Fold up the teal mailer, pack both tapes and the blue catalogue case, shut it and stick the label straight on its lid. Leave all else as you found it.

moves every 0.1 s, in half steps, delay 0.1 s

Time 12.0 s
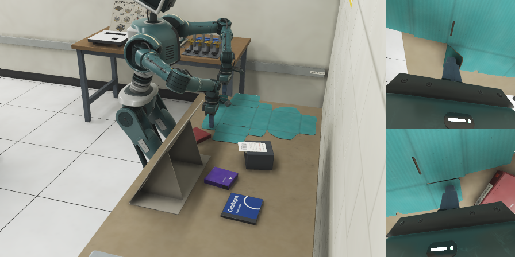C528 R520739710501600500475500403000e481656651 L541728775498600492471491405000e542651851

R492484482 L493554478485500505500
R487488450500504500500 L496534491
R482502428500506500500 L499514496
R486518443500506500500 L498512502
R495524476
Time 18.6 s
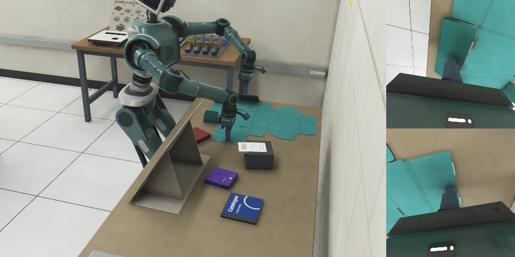C528 R538739675500600500472500404000e474655647 L571730784496599487473486405000e540652855

R491486459 L496544489
R491500442500498500500
R496518456
R500524484
R500518500
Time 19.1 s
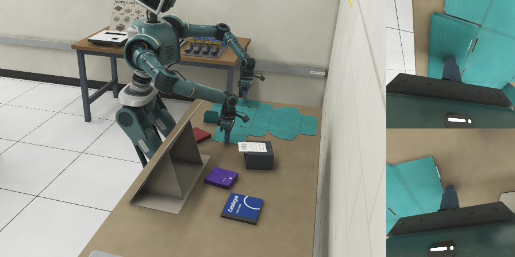C528 R536738666500600500473500404000e469655645 L570737781495598480473479406000e540658854

hold
hold
R505504513
R511500525500502500500
R510490527
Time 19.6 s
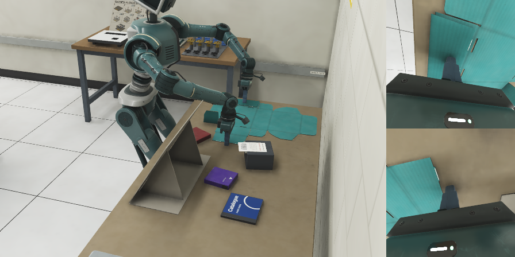C528 R536739667500600500472500404000e470655645 L570737781495598480473480406000e540658854

R507476514
R505456513
R509440525
R515436542
R520440558
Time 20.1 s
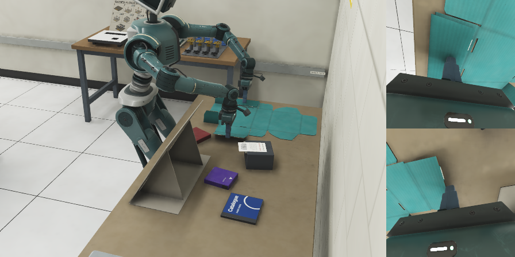C528 R537730671500600499472499404000e470653645 L570737781495598480473480406000e540658854

R523456577e539478517
R528476591
R529508595508498500500
R527524586513500497500
R522548575524500493500
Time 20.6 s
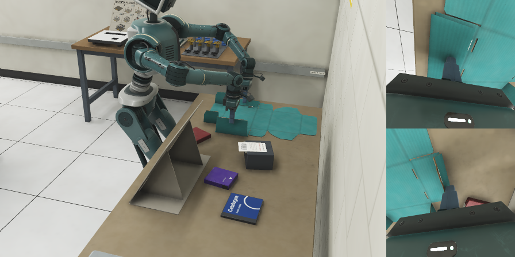C528 R543723691500600502472502404000e480649650 L570737781495598480473479406000e540658854

R519564562529500490500
R513568542524500493500
R509556523513500497500 L498506500
R501504496498500500500 L503474505506500499500
R494448472485500503500 L511438517515502495500e504456499
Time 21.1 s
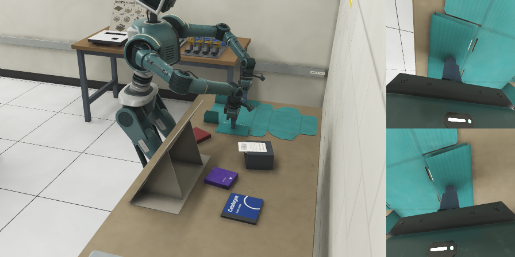C528 R546737703505598519473520406000e483659653 L570737781495598481473480406000e540658854

R484426443474500506500 L520422546527502492500e503440503
R478442427471500510500 L523438571528500492500
R475492429487500505500e473480482 L520492574515500497500
R480540442504500499500 L515542561496500501500
R487570466511500498500 L506572534489500504500
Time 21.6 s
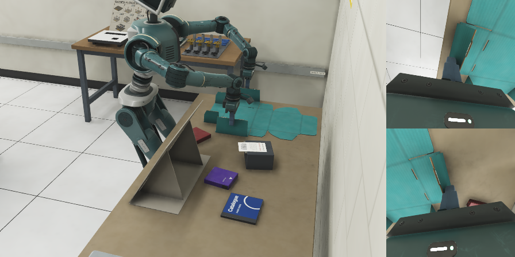C528 R542726688501600504472504404000e480651650 L575726795499600496472496404000e540648857

R493586484506500499500 L504572509
R502582502 L502558492498500502500
R506534512 L497530487
R504508519 L493508484
R507504522 L491506475
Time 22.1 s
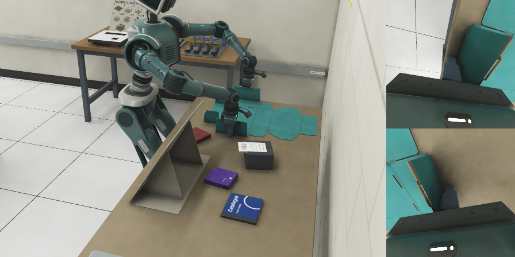C528 R541739686503600507472508404000e478657649 L576739797498600492472492404000e538656859

R507496522 L491500475
R505486515 L495490485
R504470511 L495472487e502480498
R505456515 L494456482e502478498
R507448524504500499500 L493450476e503478497
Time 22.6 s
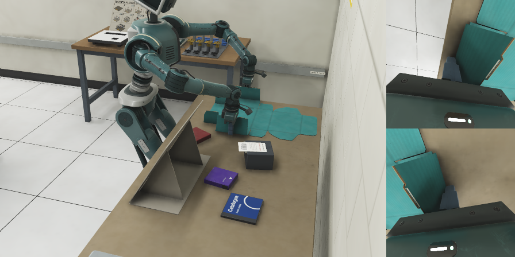C528 R542736688502600507472507404000e479656650 L575735794498600493472493404000e539654858

R506452526 L493454476
R501476506500498500500 L497476493500502500500
R499504479496500501500 L512504517504500499500
R524510456496500501500 L552512524506500499500
R559504450498500502500 L590506512504500499500
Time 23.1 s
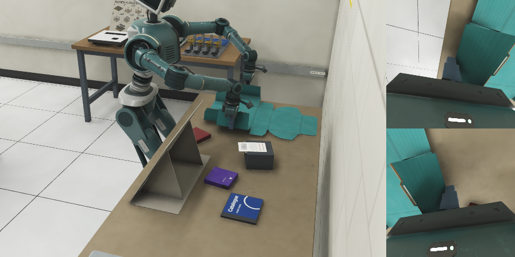C528 R543730687501600505472505404000e479653650 L576730795499600495472495404000e539651858

R583504462498500502500 L606506487504500499500
R590506482496500501500 L602514466505500497500e527516400
R591506507 L580530449505500497500
R586510528496500499500 L556544443505500497500
R567526546496500501500 L527546461
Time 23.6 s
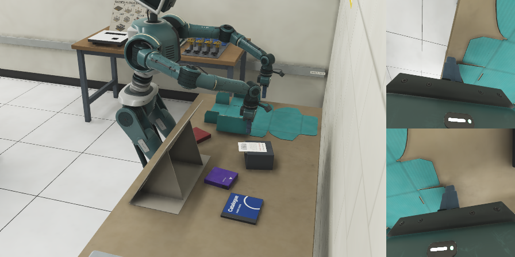C528 R564731682500600502472502404000e492655660 L599734788499600499472499404000e545656838

R549538556496500501500 L510534484
R524538538 L502518498
R509532516
R502522500
hold
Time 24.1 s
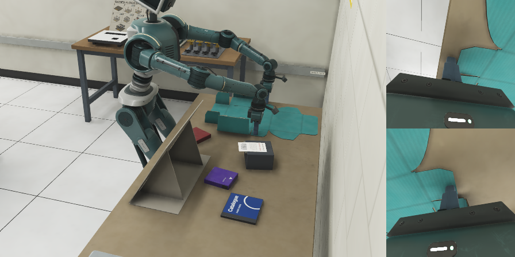C528 R572739691500600500472500404000e503661675 L602739785500600500472500404000e545661828

hold
L497508487
L493502476500498500500
L494494474
L495480485500498502500
L496462483
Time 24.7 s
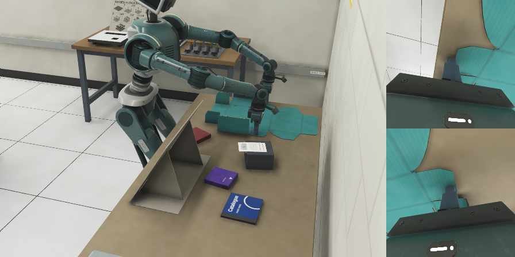C528 R573739691500600500472500404000e503661674 L601739783501600501473501404000e545661827

L494448474
L489442458
L484448445
L479464430e499476467
L476482418
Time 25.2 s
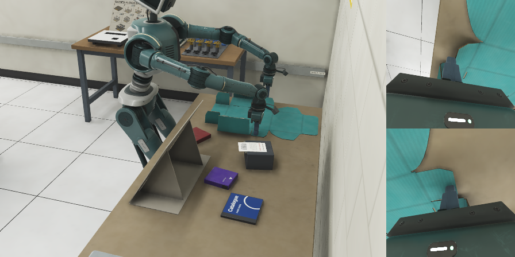C528 R573739690500600499472499404000e503661674 L600726778500600501474501403000e546654826

L475508414493502503500
L481520424487500503500
L484542437476500505500
R500506502 L485556447472500508500
R499496496 L490562465476500507500
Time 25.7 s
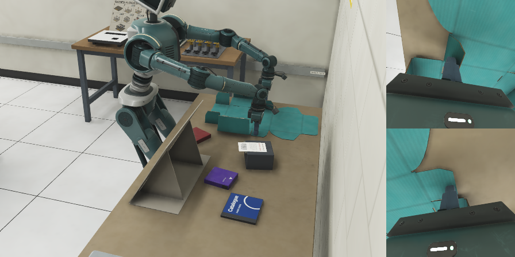C528 R573739690500600500472500404000e503661674 L594728758498600492473491404000e545657815

R495484485 L493556476487500505500
R495486460500498500500 L498534489
R495500443500496500500 L499514496498500500500
R496520454
R500526482
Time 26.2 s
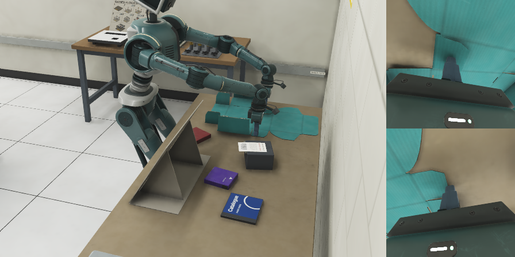C528 R572737683500600500473500404000e501661671 L593737753495598480474479406000e543664813

R500518498
hold
hold
R509504514
R515500526
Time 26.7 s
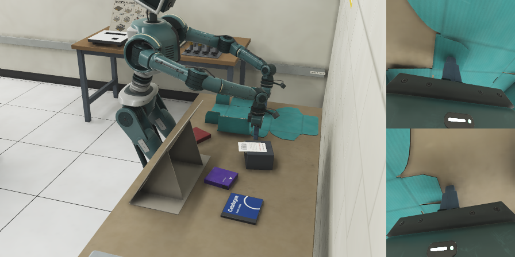C528 R571739681500600500474500404000e500662671 L593737753495598480474479406000e543664814

R515492526
R506478510
R507460514
R509448523
R512444536
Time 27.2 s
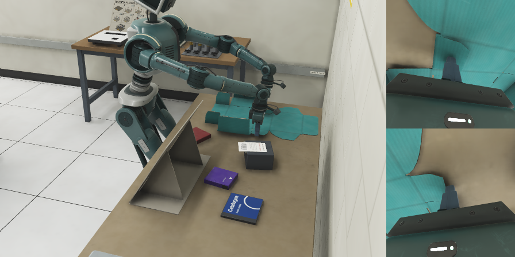C528 R573735684500600499473499404000e502660673 L593737753495598480474479406000e543664814

R517448551
R522464567
R525482580504500499500
R524508583509500498500
R522522575513500497500
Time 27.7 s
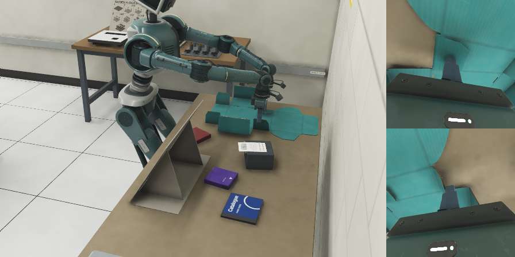C528 R577724697500600500473500404000e506655678 L593737753495598480474479406000e543664814

R519542562522500495500
R517556551528500492500
R513554534524500493500
R508538520 L498508500
R500500498498500500500 L503482505509500498500
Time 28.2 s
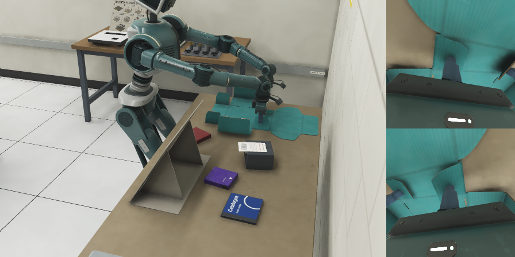C528 R581734712504598518474518405000e507663684 L593737753495598480474479406000e543664814

R495464476485500503500e501464488 L509452516517500496500e507458497
R487444450474500506500 L516434539527500492500e507444504
R481444438469500509500 L517438559530502493500e506446510
R484448443480500508500 L515446559522502495500
R489448458491500502500 L512448544
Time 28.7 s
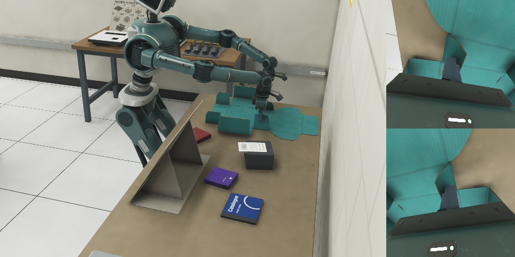C528 R579726705501600504473504404000e507656682 L595726760499600496473496404000e545655814

R492444472 L510444529
R489442483500500500540 L507444516500500502540
R474454496500500500500 L506466493
R453470508500500498500 L505494470501500504500
R432484517499500496500 L504520456503500505500
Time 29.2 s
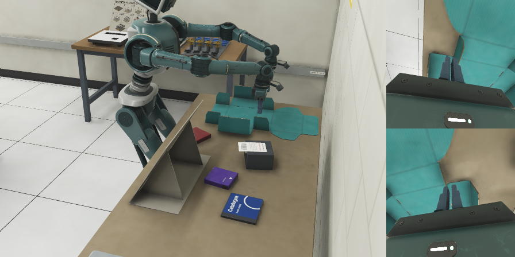C528 R575712698500600500473500404012e504648674 L598713766500600500473500404009e546648819

R419492522499500496500 L506532456503500505500
R411500529499500496500 L504524472
R406504532
R404506535498500498500 L502500500
R403508537498500498500e464490469
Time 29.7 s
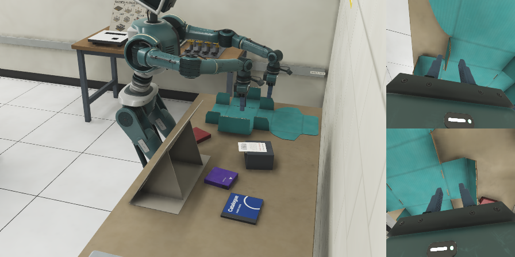C528 R554711704504600499473500404040e492644660 L599718758496600501473500404040e543653804

R404512535499500496500e465494472
R404514535e470498477
R408516534500500498500e477502482
R415520532498500498500
R426524526498500498500
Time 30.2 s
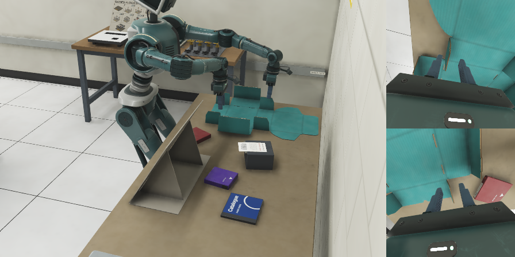C528 R529713713508600498473500404040e484643653 L599718758497600501473500404040e543653804

R440528521500500498500
R466518513500500498500
hold
hold
hold
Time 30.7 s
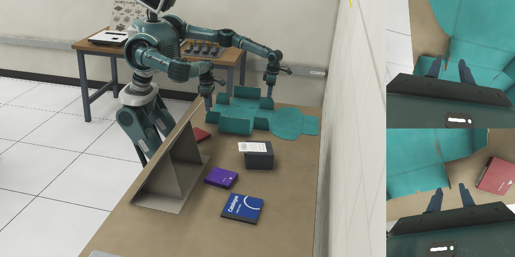C528 R517718717510599497473500404040e482645652 L599718758497600501473500404040e543653804

R500500500
hold
R498502500
R498504500
hold
hold
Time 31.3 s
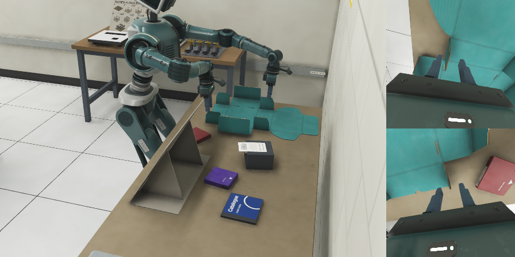C528 R517718717510599497473500404040e482645652 L599718758497600501473500404040e543653804

hold
R504534499500500500492 L498536502500500500492
R506566499500500500478 L498568502500500500478
R508570502 L499572504
R508550508500498500474 L500548508498500500471
R506526512 L501526513
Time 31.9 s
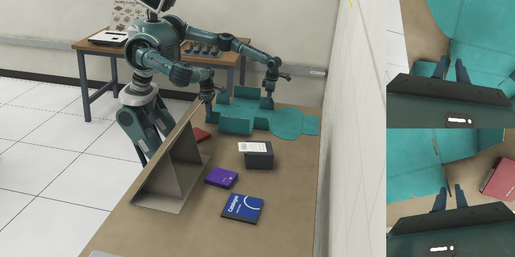C528 R518728718510599498473500404018e484651653 L599728759496600501473500404020e541659802

R504512511 L504510511
R501510504 L503504505
R502508502502502502500
R506502501505502515500 L501500504500500492500
R511496498509500531500 L499498504497500485500
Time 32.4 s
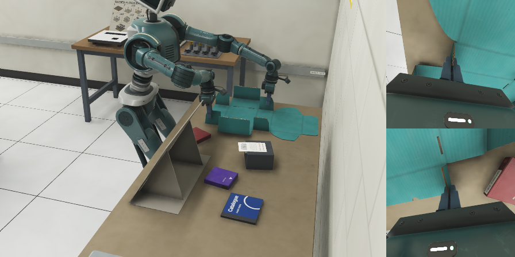C528 R519731719510599497474500404002e486652655 L599731760497600500473499404002e542660804

R513492497513500542500 L497496505496500481500e518472572
R515492497512502544500e519498515 L497496505496500481500
R515492497512502544500 L495496505494500480500
R515492497512502544500 L495496505494500480500
R517494498513502542500 L495496505494502480500
